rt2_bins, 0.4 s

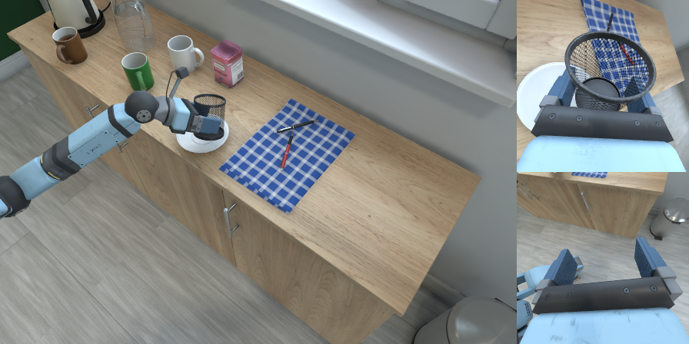R 465 -27 1033, 32 76 -56, 93 -37 2, 94. L 520 707 839, 86 14 -49, 33 -89 33, 79. Camera 592 30 1557, 4 57 -82, 99 -10 -2

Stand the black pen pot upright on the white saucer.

0 128 128 128 128 128 128 0 109 148 116 180 108 121 62
